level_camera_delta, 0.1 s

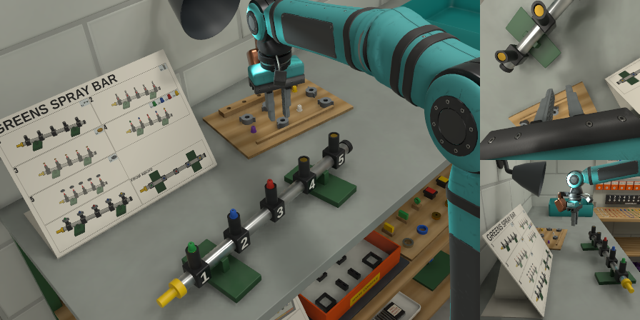R 20 637 983, 0 100 -1, -96 0 -29, 23. Base. Camera 782, -6 61 79, 99 10 0

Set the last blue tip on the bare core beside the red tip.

R513518580501522499500 B500500500
